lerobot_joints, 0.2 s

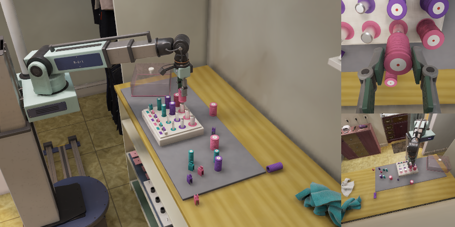R joints 28 99 88 88 0 -99 -29, 602 -298 1029, 0 0 -100, 0 100 0, 35. Torso joints 668. Base. Camera 71 -1564 1854, 29 77 -57, 93 -37 -3
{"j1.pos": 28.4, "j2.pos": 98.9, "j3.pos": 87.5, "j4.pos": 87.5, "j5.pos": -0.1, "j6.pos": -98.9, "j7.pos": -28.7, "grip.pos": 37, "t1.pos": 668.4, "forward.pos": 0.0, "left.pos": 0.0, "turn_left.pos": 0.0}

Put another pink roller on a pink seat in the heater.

{"j1.pos": 28.4, "j2.pos": 97.4, "j3.pos": 86.0, "j4.pos": 86.0, "j5.pos": -0.1, "j6.pos": -97.3, "j7.pos": -28.7, "grip.pos": 29, "t1.pos": 668.4, "forward.pos": 0.0, "left.pos": -0.1, "turn_left.pos": 0.0}
